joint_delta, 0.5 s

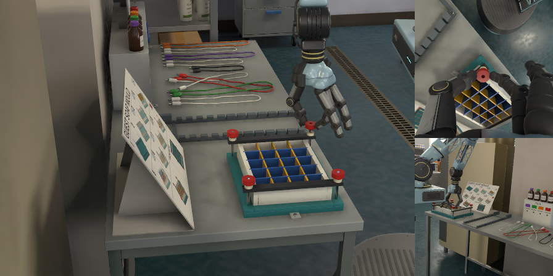R joints 15 43 51 136 -66 33 -58, 436 218 997, -4 3 -100, -84 54 5, 25, tips 0 -27 175, 30 96 176, 0 22 178, -30 101 174. Torso joints 660. Base. Camera 571 1829 1736, 9 -89 -44, -100 -9 -2

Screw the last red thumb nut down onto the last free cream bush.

R492504490500488494510486t500514495i500500500m500480492r500500500 B500500500
